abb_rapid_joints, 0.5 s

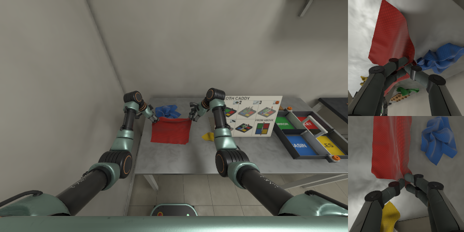R joints 37 -4 72 20 -98 6, 634 -118 964, 16 39 -91, 99 -3 16, 0, tips 0 -9 146, 12 5 147, -12 6 146. L joints 36 -3 71 20 -95 -151, 634 119 947, 16 -39 -90, 92 39 -1, 0, tips 0 5 145, 12 -5 148, -12 -6 145. Torso joints 792. Base. Head 0 49. Camera 133 0 1551, 66 0 -75, 0 -100 0
T_ROB_R: MoveAbsJ [36.8,-3.6,72.3,19.9,-97.8,6.1], vmax, fine, tool0;
T_ROB_R: g_MoveTo 0.0;
T_ROB_R: Set_thumb [0.0,-9.0,146.3];
T_ROB_R: Set_index [11.5,5.0,147.2];
T_ROB_R: Set_middle [-11.5,6.4,146.2];
T_ROB_L: MoveAbsJ [35.9,-3.3,70.6,20.4,-95.4,-151.4], vmax, fine, tool0;
T_ROB_L: g_MoveTo 0.0;
T_ROB_L: Set_thumb [0.0,5.4,145.2];
T_ROB_L: Set_index [11.5,-4.9,147.7];
T_ROB_L: Set_middle [-11.5,-5.8,145.5];
Set_torso [791.8];
Set_base [0.0,0.0,0.0];
Set_head [0.0,48.6];

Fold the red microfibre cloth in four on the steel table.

T_ROB_R: MoveAbsJ [39.2,-2.7,77.1,23.5,-103.7,9.4], vmax, fine, tool0;
T_ROB_R: Set_thumb [0.0,14.6,133.0];
T_ROB_R: Set_index [11.5,-13.6,137.7];
T_ROB_R: Set_middle [-11.5,-9.4,138.4];
T_ROB_L: MoveAbsJ [37.5,-2.3,75.5,23.9,-100.8,-150.1], vmax, fine, tool0;
T_ROB_L: Set_thumb [0.0,-14.9,133.5];
T_ROB_L: Set_index [11.5,15.5,137.4];
T_ROB_L: Set_middle [-11.5,8.9,138.3];
Set_base [-0.1,0.0,0.0];
